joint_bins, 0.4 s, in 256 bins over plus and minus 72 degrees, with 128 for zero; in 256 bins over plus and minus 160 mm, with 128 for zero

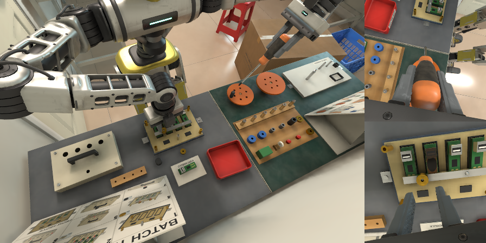R joints 110 34 -115 124 -83 70 84, 339 -105 888, 0 0 -100, -2 100 0, 32. L joints 96 75 -66 108 127 -100 -50, 350 271 1086, -4 -49 -87, -100 8 0, 29. Torso joints 358. Base. Camera 607 -212 1451, -40 26 -88, 48 88 5

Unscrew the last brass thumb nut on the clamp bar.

129 129 127 132 126 127 159 74 128 128 128 128 128 128 128 3 129 128 128 128
